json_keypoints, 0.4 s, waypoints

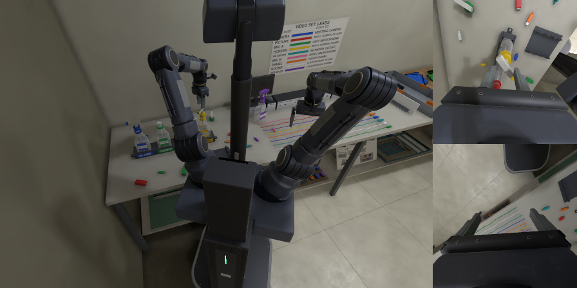R 332 -252 319, 0 0 -100, 0 100 0, 110. L 473 291 275, -2 3 -100, -75 -67 -1, 40. Base. Camera -536 -69 970, 70 20 -69, 24 -97 -3
{"right": {"points": [331.8, -251.7, 438.7, 331.8, -316.8, 318.8, 331.9, -186.8, 318.6]}, "left": {"points": [475.5, 286.8, 395.0, 450.8, 271.0, 274.9, 495.4, 310.8, 275.4]}, "base": [0.0, 0.0, 0.000]}

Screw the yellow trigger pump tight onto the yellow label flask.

{"right": {"points": [332.0, -251.8, 438.6, 332.0, -316.8, 318.6, 332.0, -186.8, 318.6]}, "left": {"points": [476.6, 287.9, 372.2, 459.7, 263.7, 252.1, 485.2, 317.7, 252.5]}}
